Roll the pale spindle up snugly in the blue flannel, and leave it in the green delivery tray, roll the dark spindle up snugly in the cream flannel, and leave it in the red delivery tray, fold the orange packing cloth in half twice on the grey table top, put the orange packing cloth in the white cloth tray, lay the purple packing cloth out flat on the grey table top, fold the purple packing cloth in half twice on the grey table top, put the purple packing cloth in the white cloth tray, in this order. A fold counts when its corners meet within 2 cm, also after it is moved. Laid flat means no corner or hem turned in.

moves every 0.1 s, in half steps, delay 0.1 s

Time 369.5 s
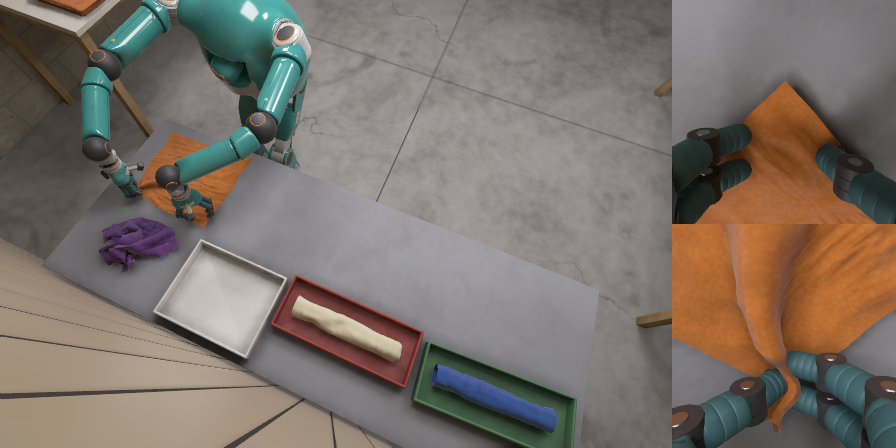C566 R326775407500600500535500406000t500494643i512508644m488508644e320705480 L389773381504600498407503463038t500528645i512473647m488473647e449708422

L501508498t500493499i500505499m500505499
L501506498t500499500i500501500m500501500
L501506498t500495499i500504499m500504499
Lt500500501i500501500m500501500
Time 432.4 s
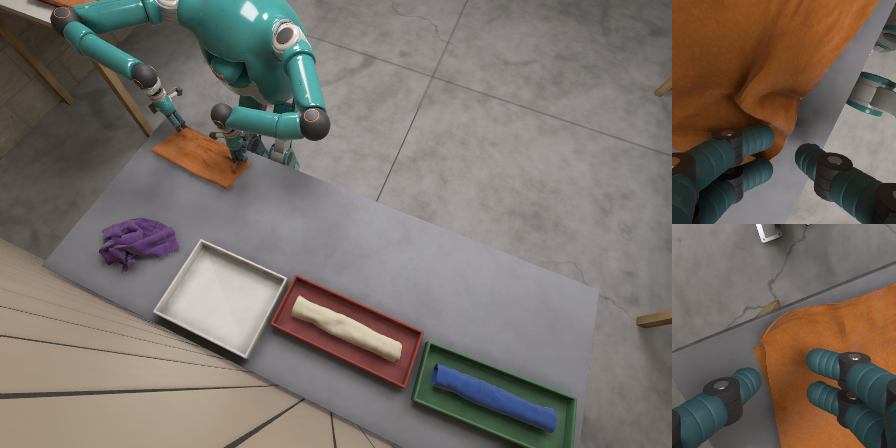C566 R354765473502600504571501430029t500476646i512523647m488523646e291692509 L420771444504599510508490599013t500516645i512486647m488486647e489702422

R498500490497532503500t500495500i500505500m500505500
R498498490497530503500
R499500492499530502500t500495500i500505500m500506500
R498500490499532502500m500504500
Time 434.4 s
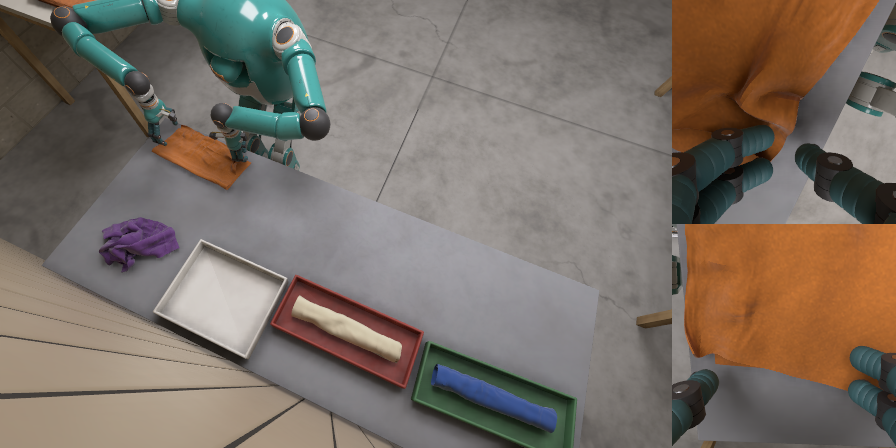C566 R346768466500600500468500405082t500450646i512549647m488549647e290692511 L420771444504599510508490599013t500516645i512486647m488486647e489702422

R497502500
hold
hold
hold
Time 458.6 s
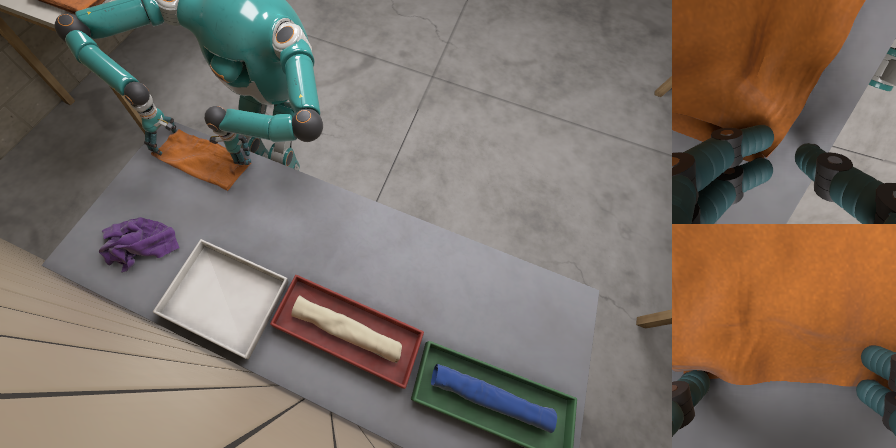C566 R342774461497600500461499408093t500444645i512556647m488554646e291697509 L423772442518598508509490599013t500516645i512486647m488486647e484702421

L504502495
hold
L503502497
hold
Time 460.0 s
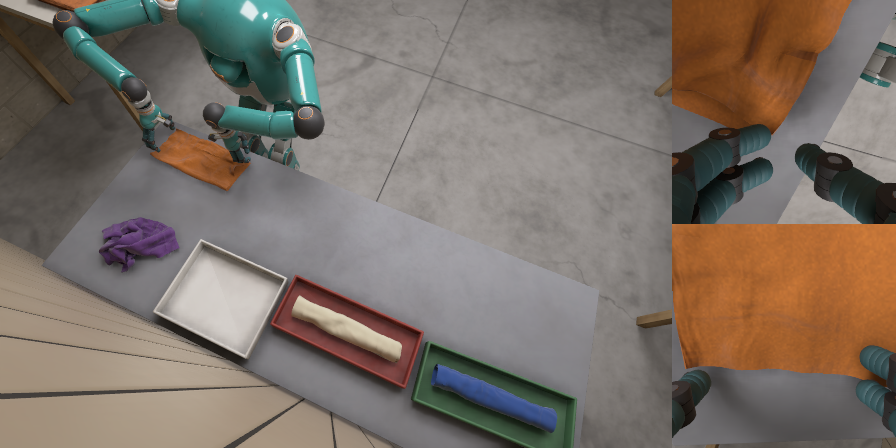C566 R342770461497600500461499408092t500445646i512555647m488553646e291694510 L423767441518598508508490599014t500516645i512484648m488486647e485699421

R496476502 L504476498
R496480502 L504480498
R497484500 L501484498
R497490500 L501490498
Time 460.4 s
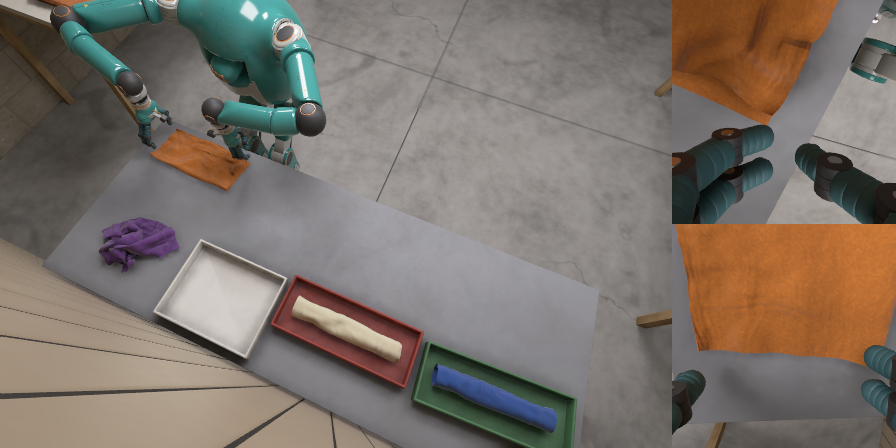C566 R341764462497600500461499408099t500441646i512557647m488557646e290691512 L424761440518598508508490599013t500516645i512486647m488486647e486697422

L501496498
R500498500
L500500500
R500500500
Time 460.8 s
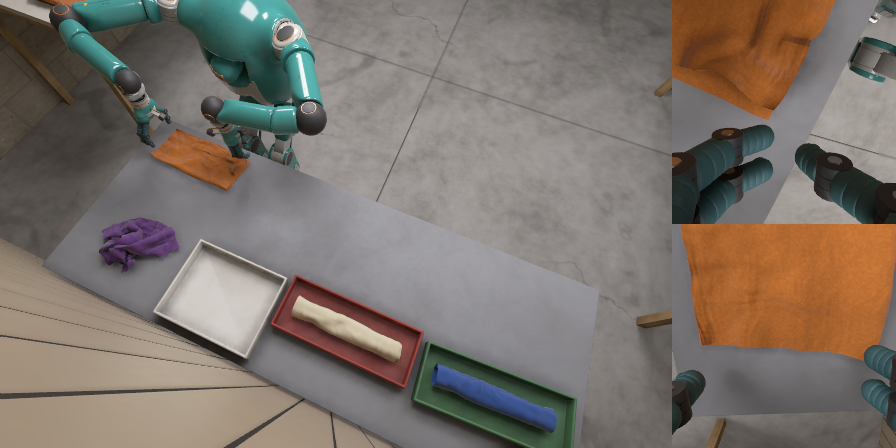C566 R341763462497600500461499408099t500441646i512557647m488557646e290691512 L424759440518598508508490599013t500516645i512486647m488486647e487696422

hold
hold
R500502500
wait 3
R504498498500496500500t500501500i500499500 L501496498500496500500
R511492496500490500500t500503500i500498500m500498500 L503492497500492503500t500501500i500499499m500499500
R516486493500484500500t500506500m500496501 L502486494499486504500
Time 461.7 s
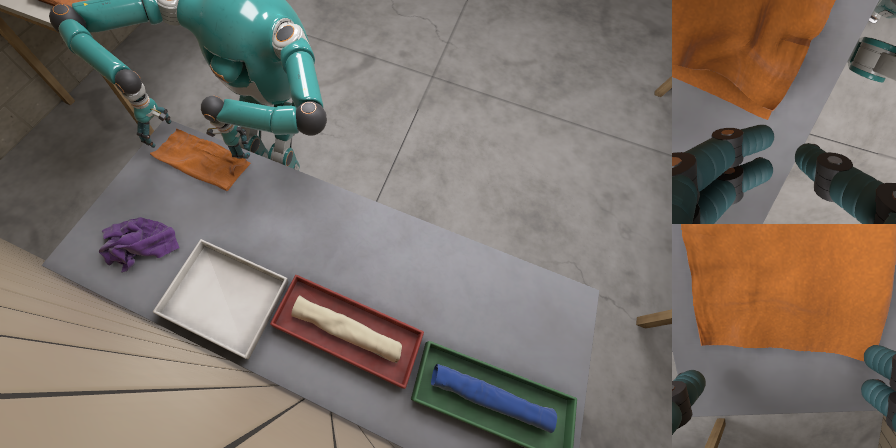C566 R341763462497600500462499407098t500442646i512557647m488557646e290691512 L424759440518598508507490599013t500516645i512486647m488486647e487696422

R522484489500478500500t500503500i500497500m500496500 L502484491501482506500t500502500i500498500m500498500
R527482489501474498500m500497500 L502478488499478507500
R530480485501472498500t500506500i500494500m500494500 L504476488501476508500t500502500i500498500m500498500
R531480484501470498500t500502500i500496500m500498500 L506476489500476510500
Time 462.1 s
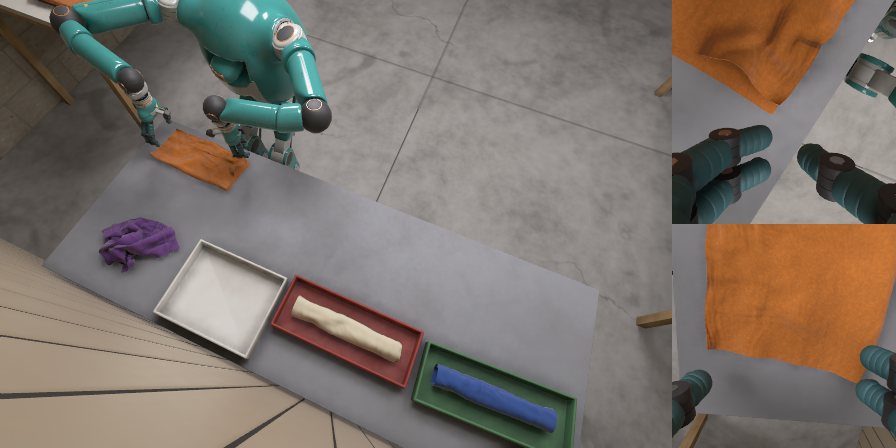C566 R346759459497600500477499403091t500446646i512555647m488553647e292690508 L425756438513599510495491599016t500517645i512484646m488484647e491694423

R530480485501470498500t500499500i500499500m500498500e517490475 L506476489500474510500i500498500m500498500
R530482485501470498500t500505500i500495500m500494500e520486475 L506476487501474508500t500501500
R530484485500470500500t500503500m500496500 L506476487501474508500t500502500i500498500m500498500
R528488487500470500500t500503500 L506478487501476508500
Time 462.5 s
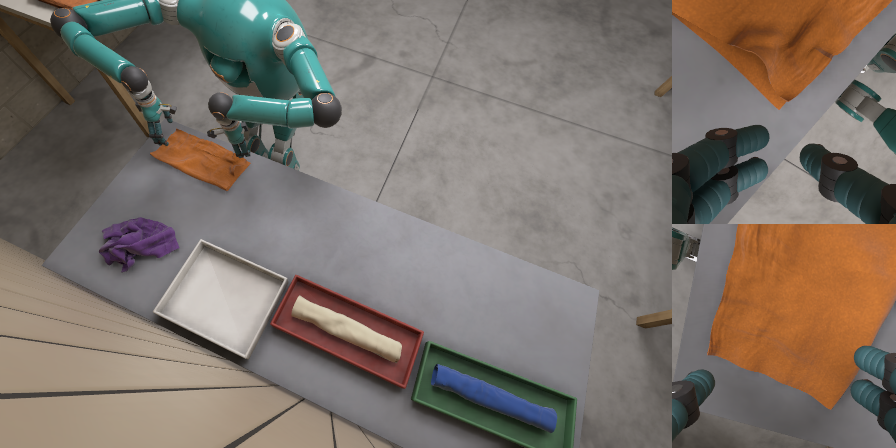C566 R352755456499600500499500400085t500448646i512551647m488549647e296688503 L426750436504599512477489597019t500519645i512483646m488482647e498691426

R528492487501470498500t500502500i500496500m500497500 L507478488499476507500t500502500i500498500m500498500
R528492484500470497500 L506476489498474509500
R527494486500470497500t500503500i500496500m500496500 L506476489500474510500t500502500i500498500m500498500
R527496486500470500500t500503500 L507478488501476508500
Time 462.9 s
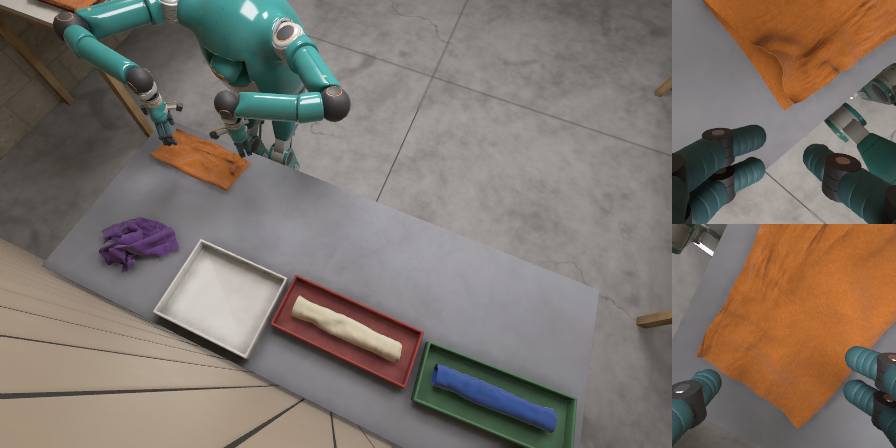C566 R358753453500600500522500402076t500452646i512545647m488545647e300688498 L427745433495599511460488591023t500521645i512481646m488480647e504688429

R527498486500470500500t500503500i500495500m500496500 L507478488503476505500t500502500i500498500m500498500
R527500486500470500500t500503500 L508478486503476503500i500498500
R524502486500472500500t500504500i500495500m500495500 L508478486503476503500t500502500i500497500m500498500
R524502486500470500500t500504500i500497500 L509478489505474504500i500498500m500498500
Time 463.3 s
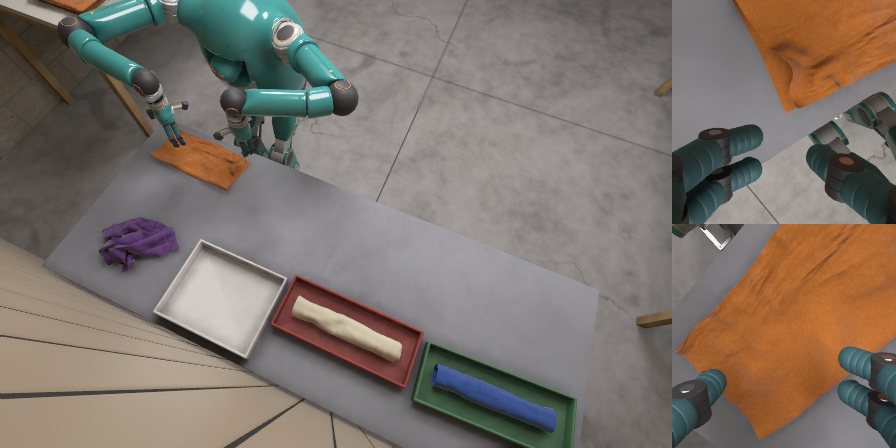C566 R364752450500600500543500410069t500455646i512541647m488541647e304688493 L428740431488599511445484582027t500523645i512479646m488479647e509686432

R524502486500470500500t500505500i500496500m500496500 L509478489505474504500t500502500i500498500m500497500
R524504486500470500500t500505500m500497500 L510478488504476501500m500498500
R526506487500470500500t500502500 L508478486504476501500t500502500i500498500m500498500
R524506486500470500500t500507499i500494499m500494499 L508480486503476503500t500502500
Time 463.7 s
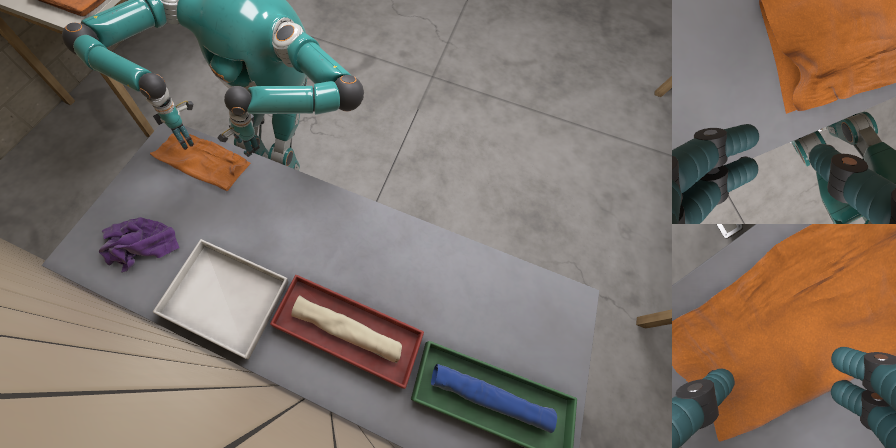C566 R369753447500600500562500421059t500461646i512537647m488537647e309690489 L430735428484598512431481570032t500525645i512476646m488476647e513684435

R523508488500470500500t500505500i500495500m500495500 L511480486503476503500t500503500i500497500m500498500
R523510488500470500500t500502500i500499500m500499500e518502484 L513480487505474504500t500502500i500498500
R521512486500470500500t500504500i500497500m500497500e518502484 L512480489506476502500t500502500i500498500m500498500e517484514
R520510488500474500500t500503500 L510482490504478501500
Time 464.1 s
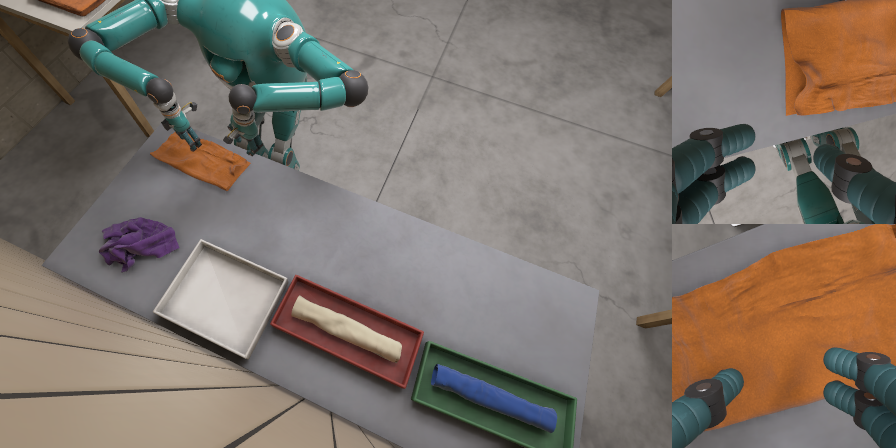C566 R375755444500600500578500437050t500466646i512533646m488533646e313691485 L432731425480597511420477555037t500528645i512474647m488474647e516682437

R516508490500478500500t500505499i500497500m500497500 L509482489503480503500t500501500i500499500m500498500
R511510493500482500500t500502500 L506492492502486501500i500499500
R509508495498488499500t500504499i500497500m500497500 L505494494502490501500
R504504498498494499500t500500501i500499500m500499500 L503496497
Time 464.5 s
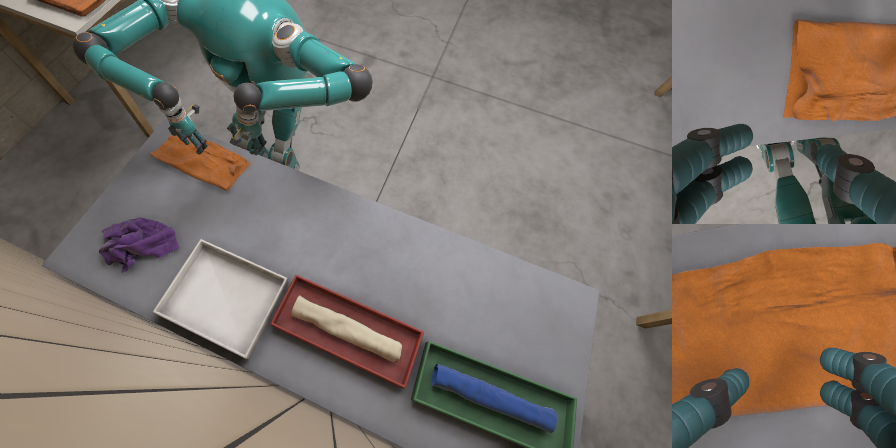C566 R378757442500600500587500451044t500469645i512530646m488530646e317692482 L434728423477597511413475543039t500529645i512473647m488472647e518680440

R500500500500498500500t500499500
hold
R500500500t500499500
R500502500
R500506500
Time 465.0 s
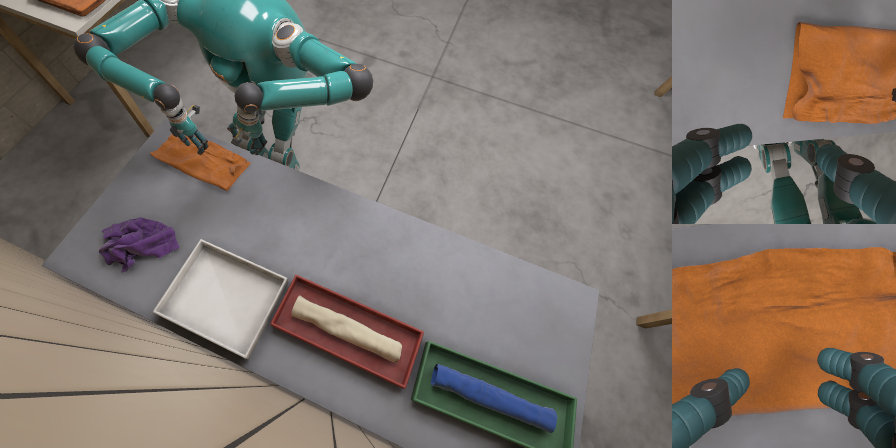C566 R379757441500600500589500454042t500470645i512529646m488529646e317693482 L435727423476597511412474540040t500529645i512472647m488472647e519679440

R500512500
R500520500
R501528498500500497500
R501534498
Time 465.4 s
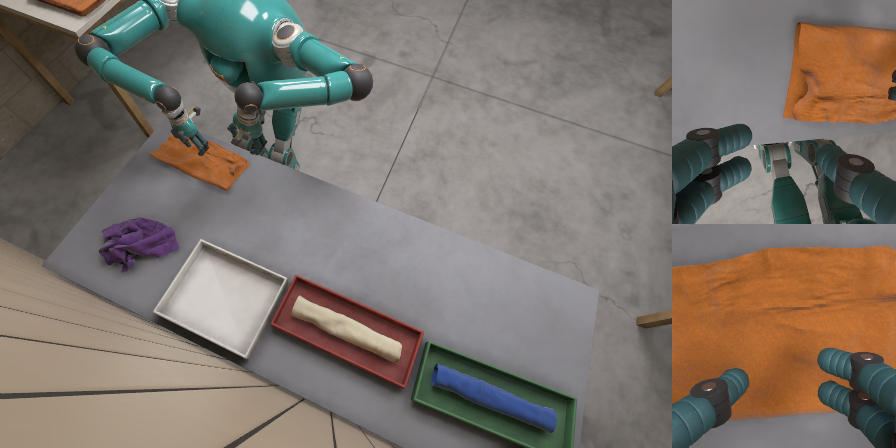C566 R379759441500600500589500454042t500469645i512529646m488529646e317694482 L435727423476597511412474541040t500529645i512472647m488472647e519679440

R500536500
R500534500498502499500
R501530498
R501524498
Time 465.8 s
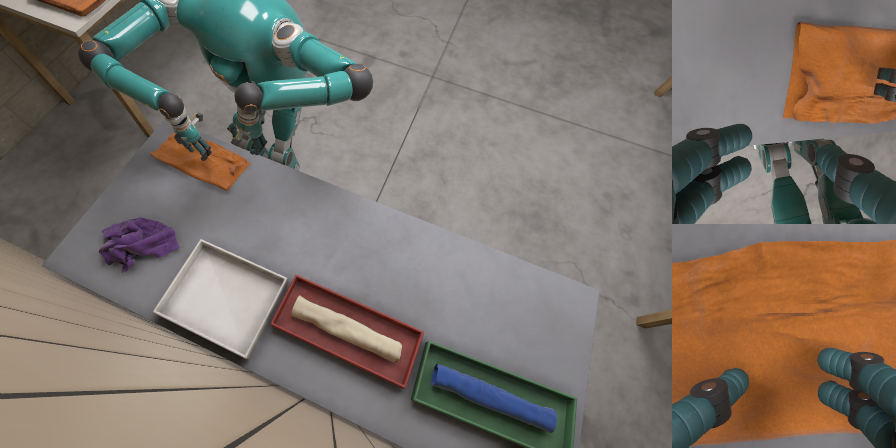C566 R379766441501600500589499454042t500469645i512529646m488529646e317699482 L435727423476597511412474541040t500529645i512472647m488472647e519679440

R500516500
R500508500
hold
hold
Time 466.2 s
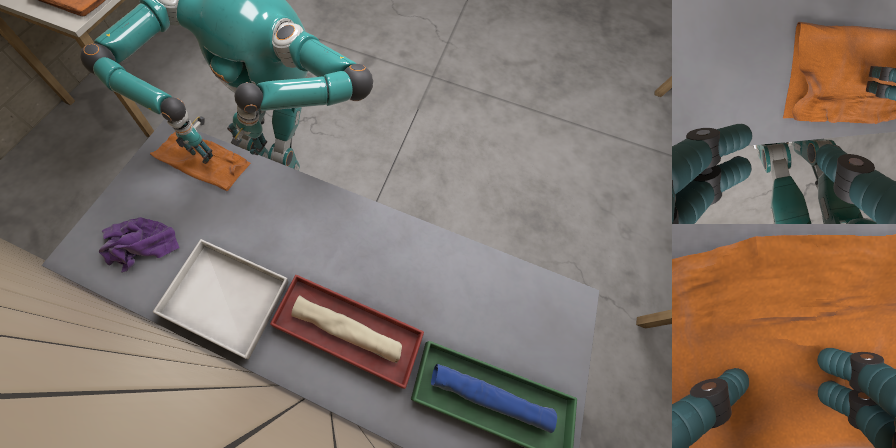C566 R379771441502600499589498454042t500469645i512529646m488529646e317701482 L435727423476597511412474541040t500529645i512472647m488472647e519679440

hold
hold
hold
R500498500
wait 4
R500502500
R500504500
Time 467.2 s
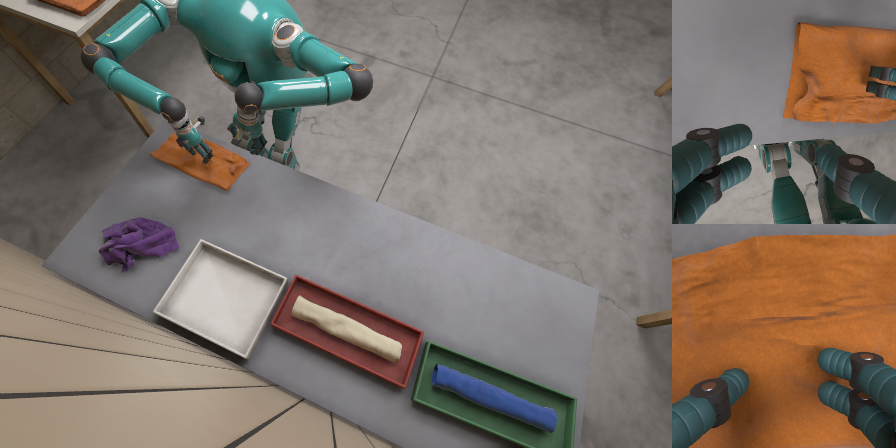C566 R379771441502600499589498454042t500469645i512529646m488529646e317701482 L435727423476597511412474541040t500529645i512472647m488472647e519679440

R500506500
R500508500
R500510500
R500510500498498499500
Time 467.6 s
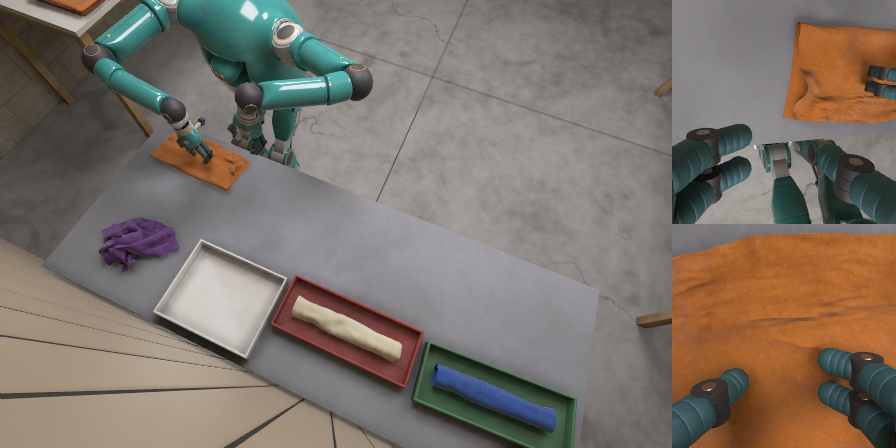C566 R379772441502600499589498454042t500469645i512529646m488529646e317702482 L435727423476597511412474541040t500529645i512472647m488472647e519679440

R500510500
R500508500
hold
R500502500
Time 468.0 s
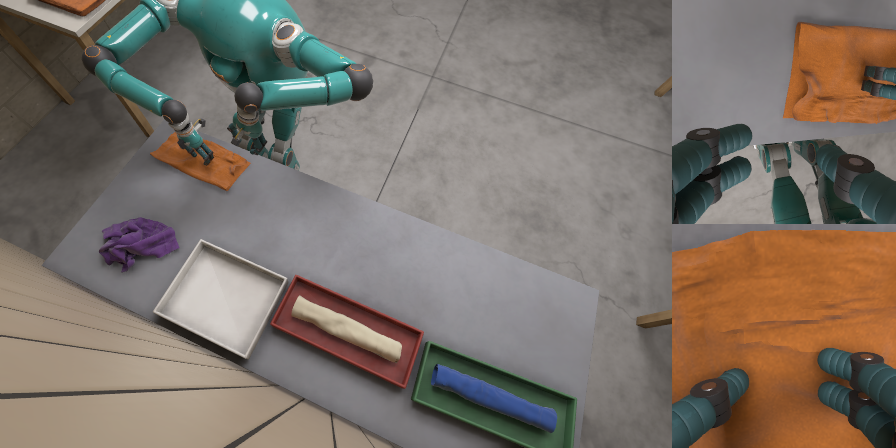C566 R379774441502600499589497454042t500469645i512529646m488529646e317703482 L435727423476597511412474541040t500529645i512472647m488472647e519679440

R500502500
hold
hold
R500502500
R500504500
R500506500
hold
R500506500 L500500500
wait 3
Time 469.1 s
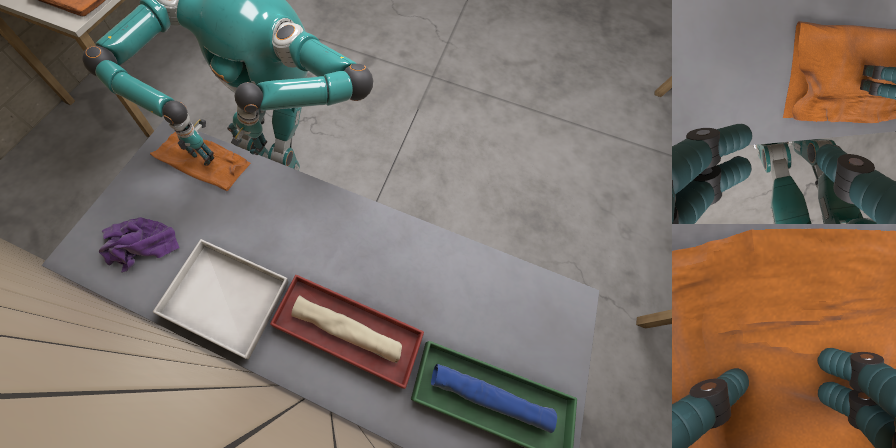C566 R379774441502600499589498454042t500469645i512529646m488529646e317703482 L435727423476597511412474541040t500529645i512472647m488472647e519679440

hold
hold
R500506500501500498500
R500506500502500501500t500501501
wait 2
Ri500501500
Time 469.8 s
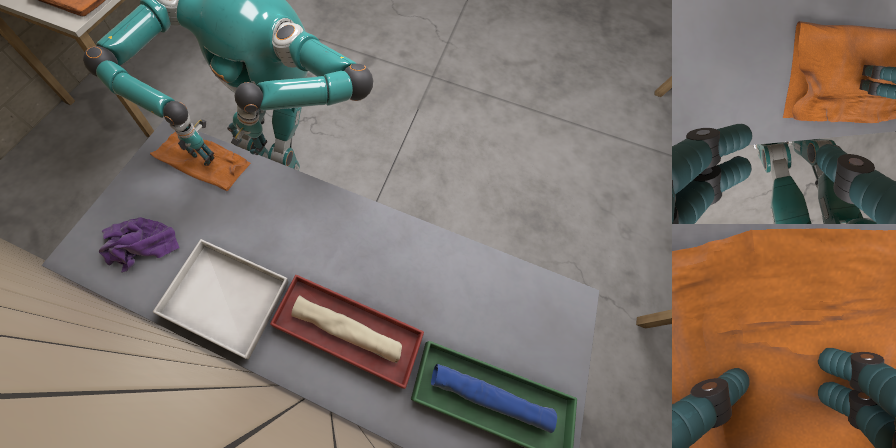C566 R379774441501600500589499454042t500469646i512529646m488529646e318703481 L435727423476597511412474541040t500529645i512472647m488472647e519679440

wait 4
R500506500502500501500
Rt500499500
Rt500499500i500500501
R500506500
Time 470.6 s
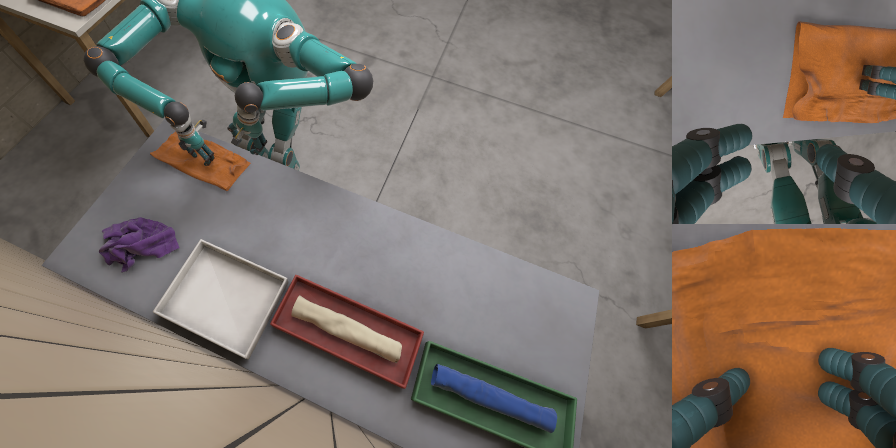C566 R379774441500600500589500454042t500469646i512529646m488529646e318703481 L435727423476597511412474541040t500529645i512472647m488472647e519679440

Rm500501501
Ri500501501
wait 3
R500506500500500500500
Ri500502500
Rm500502500
hold
hold
R500506500
hold
Rm500502501
Ri500502501
Rt500500499
Rt500503499i500499500m500499500
Rt500506499i500496499m500496499
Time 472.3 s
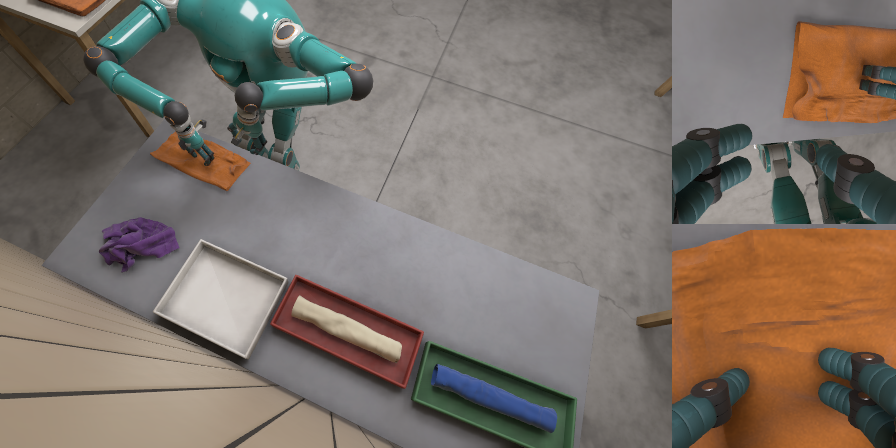C566 R379774441500600500589500454042t500470645i512529647m488529647e318703481 L435727423476597511412474541040t500529645i512472647m488472647e519679440

Rt500508499i500494499m500494499
R499506502
R499506502t500507498i500494499m500494499
Rt500503500i500496500m500496500
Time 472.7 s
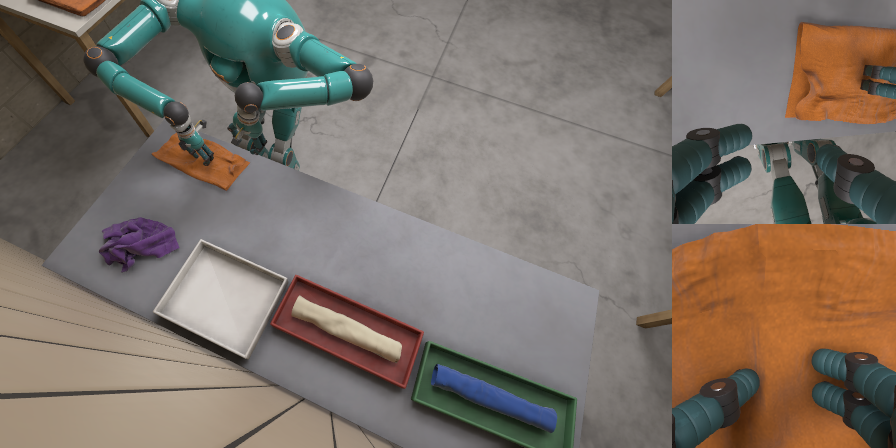C566 R379774441500600500589500455032t500476644i512525646m488525646e318703481 L435727423476597511412474541040t500529645i512472647m488472647e519679440

R500506500i500498500m500498500
R500506500t500499501i500500501m500500501
R499508502
Rt500499501
R499506502t500498501i500501501
Rt500497501i500502501m500502501
Rt500495501i500503501m500503501
Rt500495501m500504501
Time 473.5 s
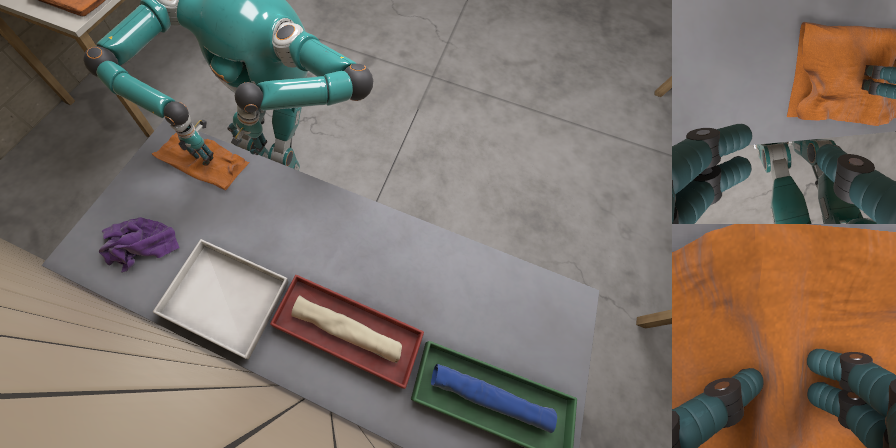C566 R379774441500600500589500455027t500478644i512522646m488522646e318703481 L435727423476597511412474541040t500529645i512472647m488472647e519679440

Rt500495501i500504501
Rt500495501i500504501m500504501
Rt500497501i500503501m500503501
Rt500497501i500503501
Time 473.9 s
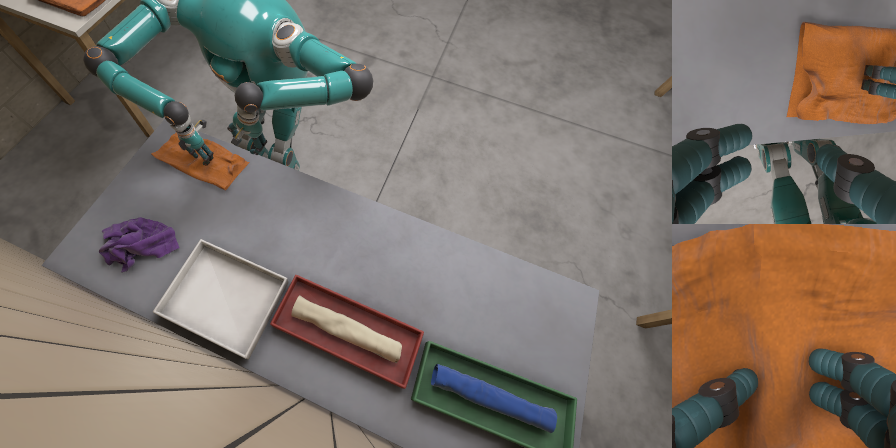C566 R379774441500600500589500454032t500474645i512524646m488524646e318703481 L435727423476597511412474541040t500529645i512472647m488472647e519679440

Rm500503501
hold
Rt500498501
Ri500503501
Rm500503501
Rt500501500i500500501m500500501
Rt500506498i500496499m500496499
Rt500511497i500492498m500492498
R500506500t500514496i500490497m500489497
Rt500512496i500490497m500490497
R499504502t500507498i500493499m500493499
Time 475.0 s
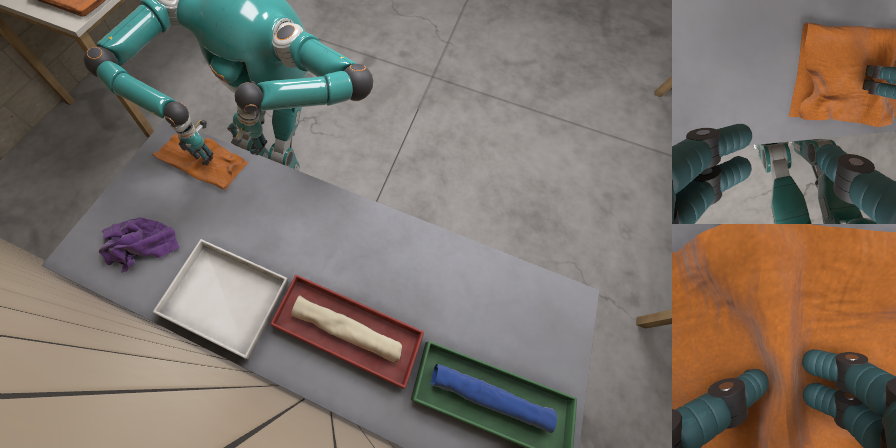C566 R379775441500600500589500455016t500484643i512518645m488518645e318703481 L435727423476597511412474541040t500529645i512472647m488472647e519680440

R500504500t500501501i500497501m500498501
R500504500t500497503i500501502m500501502
R500506500t500496503
Ri500502502
Rt500496502i500503502m500503502
